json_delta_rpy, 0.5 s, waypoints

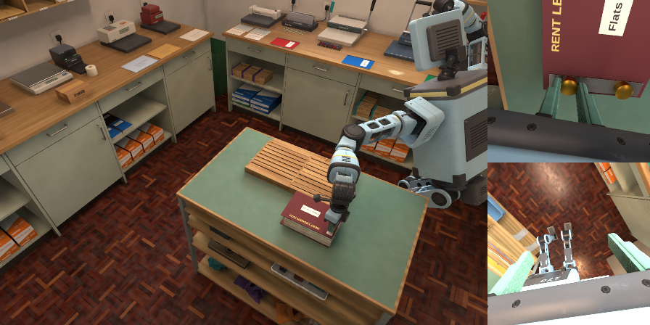R 381 -202 434, 0 0 -100, 0 -100 0, 110. L -85 821 93, -2 0 -100, 33 -94 -1, 24. Base. Camera -545 1513 1166, 62 -37 -69, -52 -86 0

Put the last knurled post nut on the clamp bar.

{"right": {"position": {"x": 0.3, "y": 0.0, "z": -0.1}}, "left": {"position": {"x": 1.1, "y": 0.1, "z": -0.1}, "rotation": {"roll": -0.2, "pitch": -0.7, "yaw": -50.4}, "grip": 0.35}, "base": {"forward": -0.1, "left": -0.1, "turn_left": 0.0}}
